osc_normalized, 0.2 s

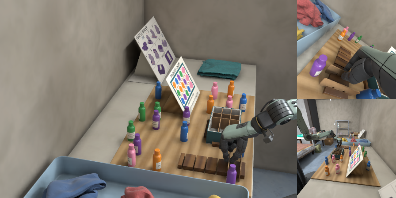R 592 -2 65, 7 -6 -100, 68 -72 9, 0, tips 19 46 149, 22 65 151, 8 52 89, -13 49 79. Base. Camera 1314 937 908, -35 -82 -46, -92 39 0

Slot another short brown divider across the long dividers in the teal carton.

[0.000, 0.000, 0.009, 0.000, 0.000, 0.000, 1.00, 0.007, 0.058, -0.023, 0.009, -0.056, -0.024, 0.000, 0.000, -0.026, 0.000, 0.001, -0.016, 0.000, 0.000, 0.000]
